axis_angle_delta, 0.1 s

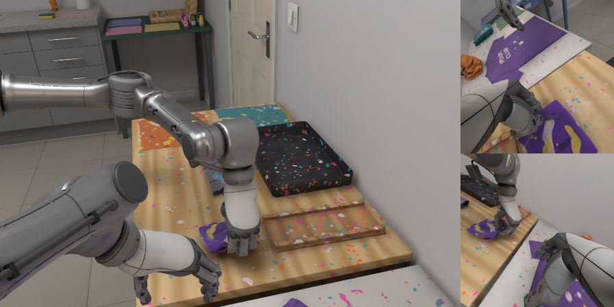R 516 -241 933, 0 14 -99, 100 0 0, 77, tips 11 4 134, 25 98 136, 6 98 135, -11 98 132. L 651 -55 840, -2 34 -94, 0 94 34, 0, tips 19 -49 131, 24 -64 135, 7 -64 135, -11 -59 132. Base. Camera 522 -700 1427, 17 85 -49, 97 -22 -4

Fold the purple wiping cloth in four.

right position: 0.0 0.0 0.0; gripper: 7.7; thumb: 0.0 0.0 0.0; index: 0.0 -0.1 0.0; middle: 0.0 0.0 0.0; ring: 0.0 0.0 0.0
left position: 0.0 -1.7 -0.5; rotation: -0.83 -0.55 -0.01 0.9; thumb: 0.1 -1.8 -0.8; index: -0.2 1.7 -0.7; middle: -0.1 0.9 -0.4; ring: 0.0 -0.1 0.0
